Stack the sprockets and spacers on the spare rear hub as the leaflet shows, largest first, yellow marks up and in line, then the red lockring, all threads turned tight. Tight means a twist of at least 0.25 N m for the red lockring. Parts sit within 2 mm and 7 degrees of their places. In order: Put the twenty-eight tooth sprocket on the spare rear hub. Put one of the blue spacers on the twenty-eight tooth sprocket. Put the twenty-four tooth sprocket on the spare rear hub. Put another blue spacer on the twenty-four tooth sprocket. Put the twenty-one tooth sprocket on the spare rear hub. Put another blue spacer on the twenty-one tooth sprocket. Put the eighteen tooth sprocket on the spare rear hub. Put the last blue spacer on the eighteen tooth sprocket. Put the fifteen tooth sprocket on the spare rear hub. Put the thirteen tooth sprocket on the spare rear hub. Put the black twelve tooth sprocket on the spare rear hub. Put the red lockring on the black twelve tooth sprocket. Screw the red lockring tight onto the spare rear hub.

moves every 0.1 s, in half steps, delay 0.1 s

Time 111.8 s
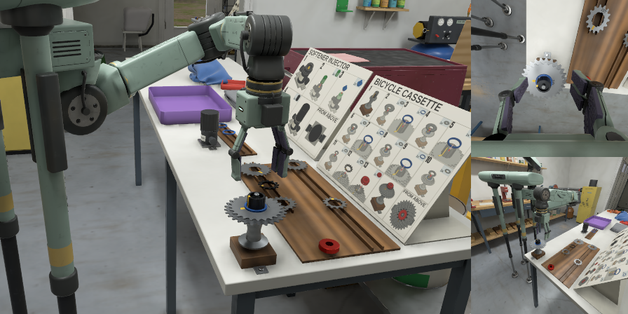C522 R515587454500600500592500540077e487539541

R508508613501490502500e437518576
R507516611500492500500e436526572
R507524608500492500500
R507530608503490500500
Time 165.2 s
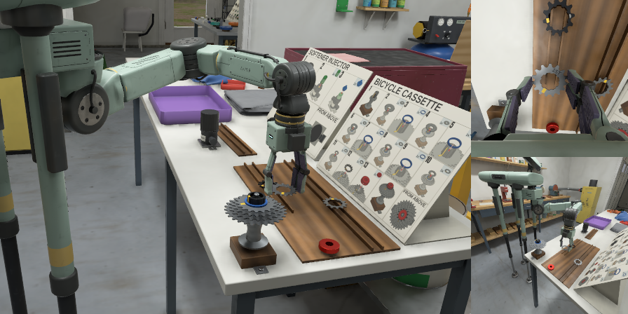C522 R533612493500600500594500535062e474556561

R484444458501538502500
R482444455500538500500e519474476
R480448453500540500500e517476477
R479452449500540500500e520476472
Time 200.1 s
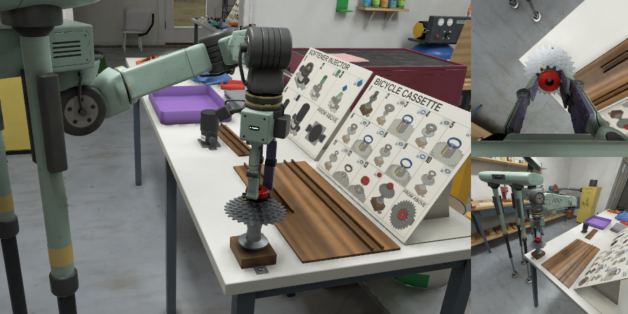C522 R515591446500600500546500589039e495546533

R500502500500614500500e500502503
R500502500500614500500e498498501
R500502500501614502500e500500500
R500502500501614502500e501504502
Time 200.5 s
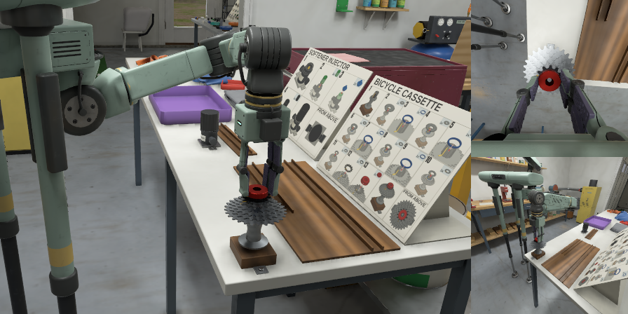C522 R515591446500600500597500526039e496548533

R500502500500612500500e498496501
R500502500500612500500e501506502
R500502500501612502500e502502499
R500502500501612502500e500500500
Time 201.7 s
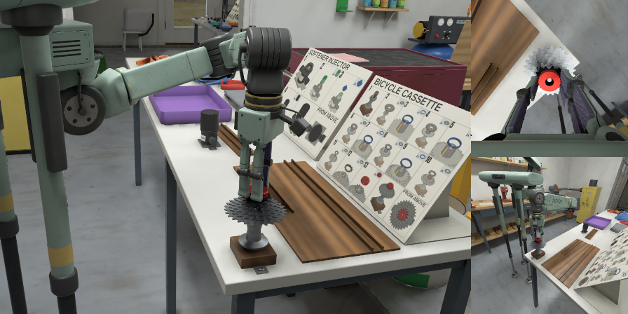C522 R515592446500600500441500419039e496548533

R502502499500566500500
hold
R502502499500504500500
hold
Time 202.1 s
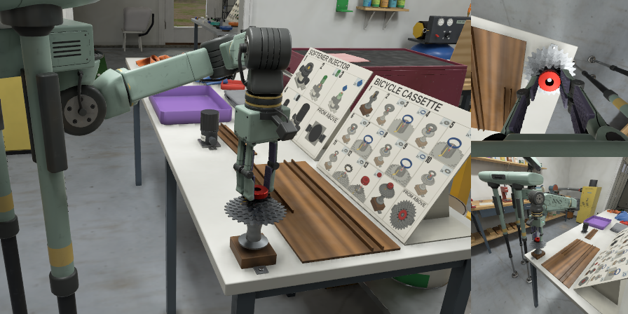C522 R515592446500600500414500448039e496549533

hold
R502502499500498500510
hold
hold
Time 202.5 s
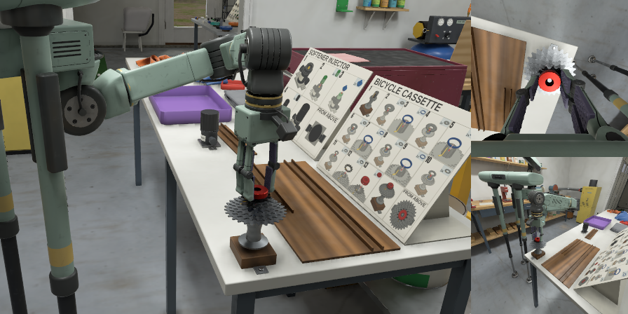C522 R515592446500600500414500448044e496549532

R500500500500500500500
R500500500500496500500
R500498500500476500500
R498498501500450500500e493480504
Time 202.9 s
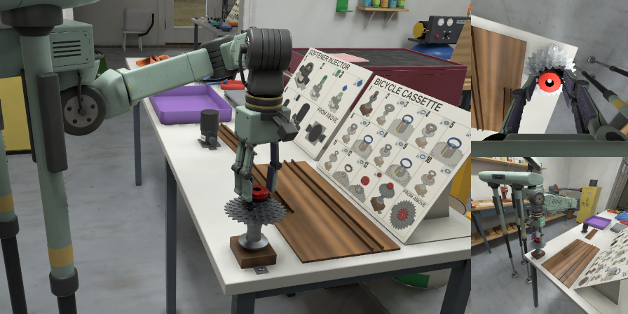C522 R515592446500600500416500446049e496549532

R498498501500422500500
R500500500500402500500e486464505
R500500500500396500500
R500500500500392500500e481458503
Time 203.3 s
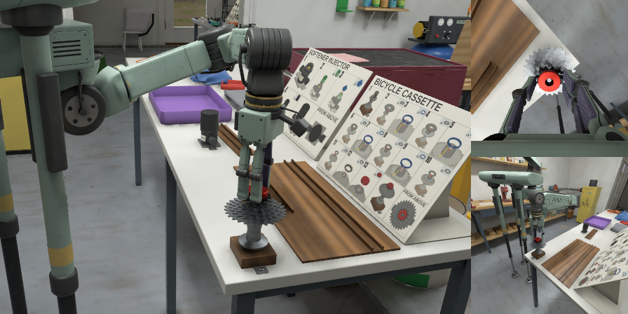C522 R515592446500600500461500408049e494544533

R500500500500392500500e490476501
R501500502500392500500e496492501
R500500500499390498500
R500500500500390500500e502502499
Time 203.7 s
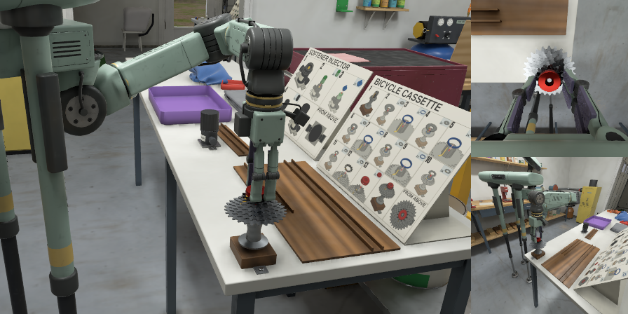C522 R515592446500600500538500407049e492539533

R500498500500392500500e503504500
R500500500500392500500e504510499
R500500500500392500500
R500500500500390500500e502504499
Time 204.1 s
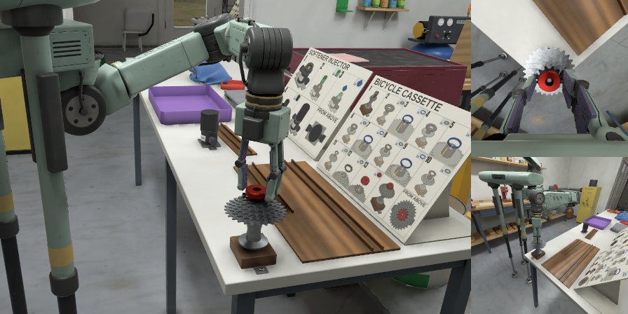C522 R515592446500600500593500462049e492539533

R500500500500394500500
R500502500500390500500e504508499
R500500500500392500500
R500500500500390500500e502502499
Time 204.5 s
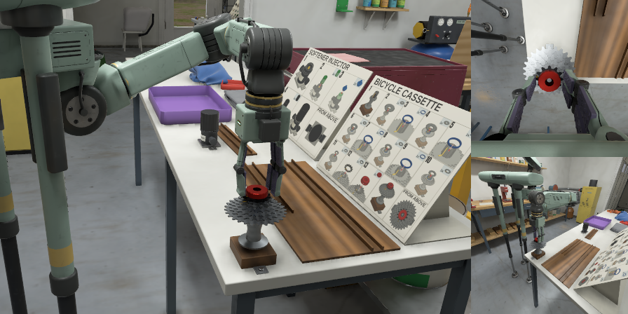C522 R515592446500600500592500539049e492539533

R500500500500390500500e500498500
R500500500500392500500e503506500
R500500500500394500500e502502499
R500500500500392500500e497494500
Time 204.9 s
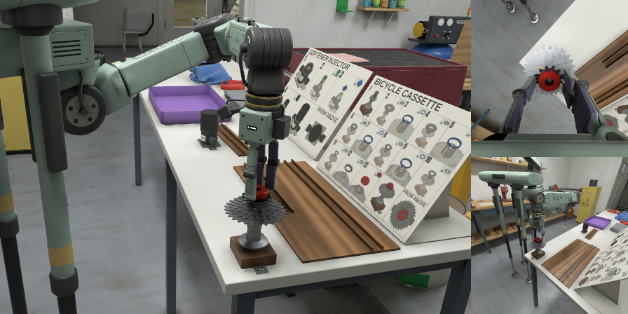C522 R515592446500600500537500593049e492539533

R500500500500390500500e500500500
R500500500500390500500e500500500
R500500500500392500500e503506500
R500500500500392500500
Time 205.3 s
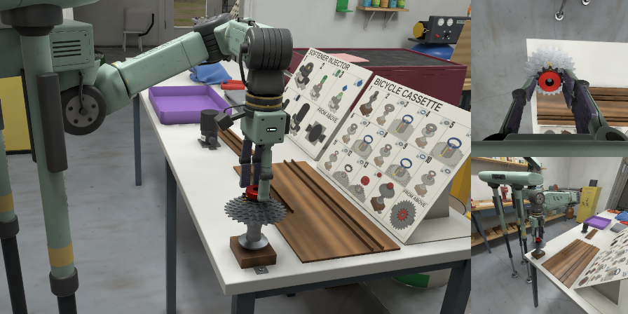C522 R515592446500600500459500591049e492539533

R500500500500392500500e500502500
R500500500502398499500
R500500500500424500500
R500500500500454500500
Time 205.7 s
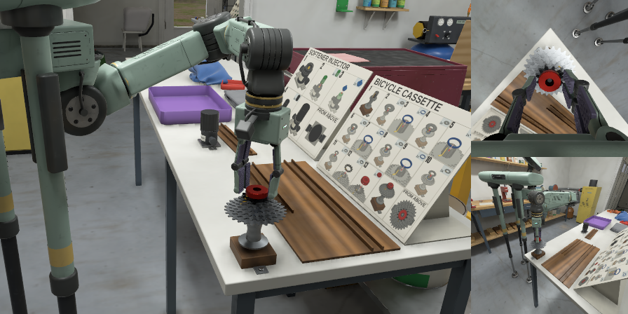C522 R515592446500600501408500539049e492538533

R500500500500480500500
hold
hold
R500500500500500500481
hold
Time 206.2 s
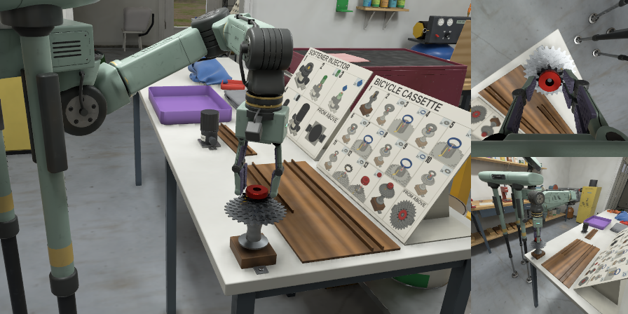C522 R515592446500600500403500526049e491536533

hold
hold
hold
hold
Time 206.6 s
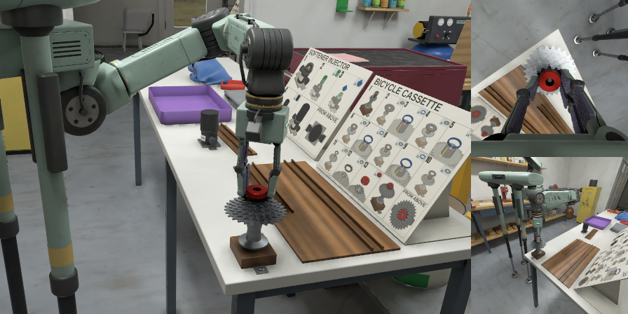C522 R515592446500600500403500526039e491536533

hold
hold
R500500500500526500500
R500500500500554500500
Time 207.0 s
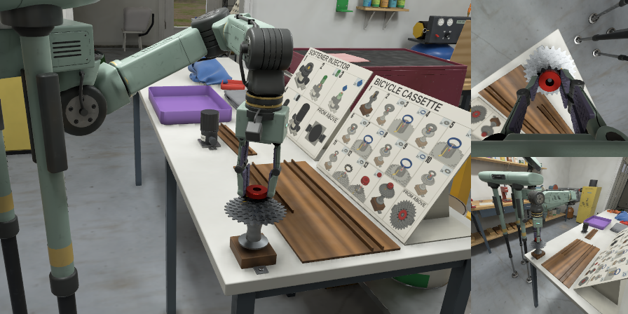C522 R515592446500600500403500526039e491536533

R500500500500580500500
R500500500500600500500
R500500500500610500500
R500500500498610501500e514538498
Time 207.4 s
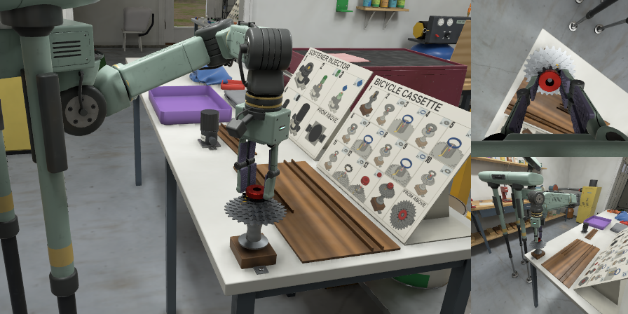C522 R515592446500600501430500572039e494543533

R500500500500610500500e509524498
R500500500500612500500e500500500
R500500500500612500500
R501500502500610500500e497494503
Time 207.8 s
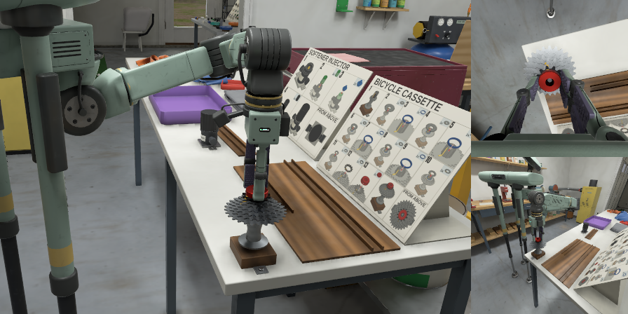C522 R515592446500600500504500600039e496548533

R501500502500612500500e498496501
R501500502500610500500e502504499
R501500502500612500500e498498501
R501500502500612500500e500502500
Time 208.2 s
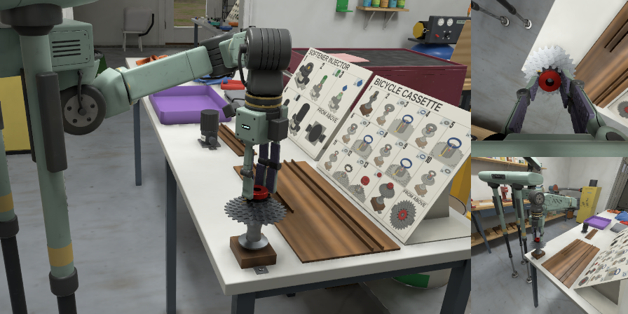C522 R515592446500600500567500574039e496548533

R501500502500612500500e497492500
R501500502500612500500e500498497
R500500500500610500500e499494498
R502500499500612500500e500500500
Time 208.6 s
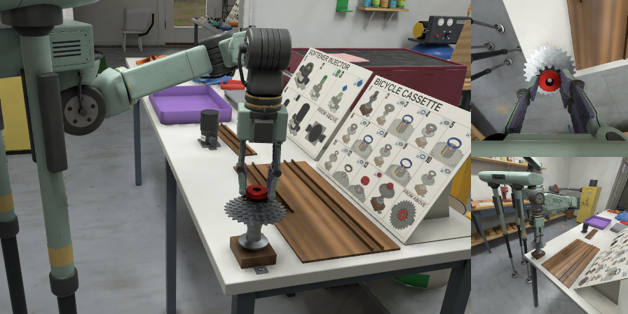C522 R515592446500600500600500502039e496548533

R502500499500612500500e505510496
R502500499500610500500e500498497
R502500499500610500500e500496497
R502500499500612500500e499494498
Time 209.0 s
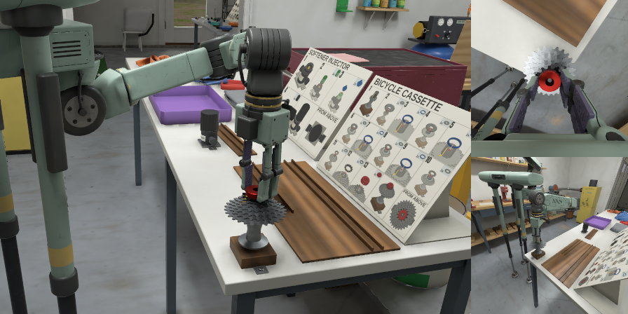C522 R515592446500600500564500423039e496548533

R502500499500612500500e500498497
R502500499500612500500e505510496
R502500499500612500500e500498500
R500500500500610500500e500498497
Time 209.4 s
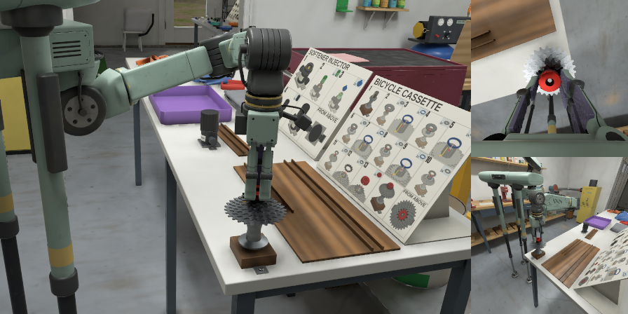C522 R515592446500600500487500401039e496549533

R500500500500612500500
R499500498500604500500e512530492
R499500498500568500500
R499500498500526500500
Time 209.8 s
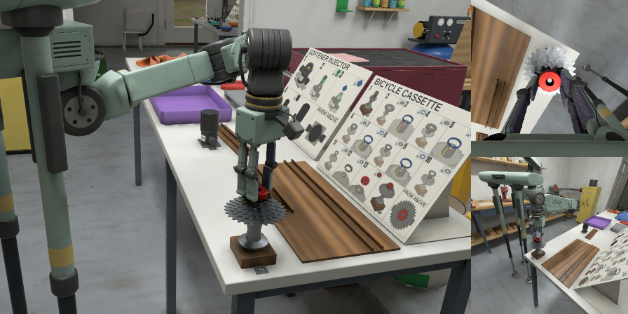C522 R515592446500600500421500439039e497552532

hold
hold
R500500500500500500510
hold
